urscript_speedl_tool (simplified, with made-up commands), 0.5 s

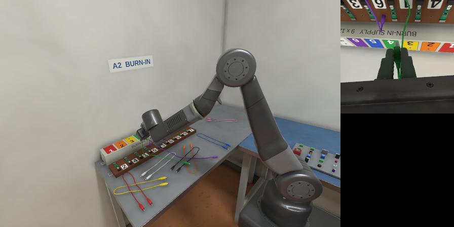R -162 430 718, -31 72 62, -78 18 -60, 11. Base. Camera 1406, -3 39 92, 100 7 0

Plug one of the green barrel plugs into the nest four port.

speedl(in_tool([-0.001, 0.155, 0.188, 0.06, -0.15, 0.45]), a=5)
rq_move(255)
set_base([0.000, 0.000, 0.000])
